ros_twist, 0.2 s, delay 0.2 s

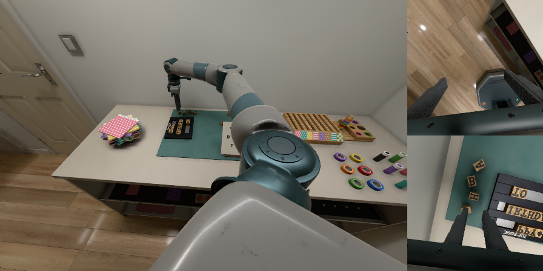R 671 -595 69, -1 0 -100, -63 78 1, 32. L 579 218 263, 0 0 -100, 0 -100 0, 128. Base. Head -55 46. Camera 102 -68 589, 40 -57 -72, -82 -57 0

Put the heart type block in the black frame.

right_twist: {linear: {x: 0.008, y: -0.004, z: -0.009}, angular: {x: 0.00, y: 0.00, z: 0.17}}
right_gripper: {position: 0.032}
left_twist: {linear: {x: 0.000, y: 0.000, z: 0.000}, angular: {x: 0.00, y: 0.00, z: 0.00}}
left_gripper: {position: 0.128}
cmd_vel: {linear: {x: 0.000, y: 0.000}, angular: {z: 0.00}}
head: {pan: 0.00, tilt: 0.00}
